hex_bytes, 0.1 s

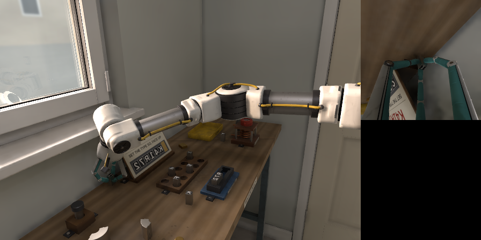R -269 470 758, -22 89 41, -84 -38 38, 16, tips 0 -11 198, 14 7 199, -14 7 199. Base. Camera 499, -1 32 95, 100 4 0

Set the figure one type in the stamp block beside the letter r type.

800800800800800800FE2800800800800800800800800800800800800
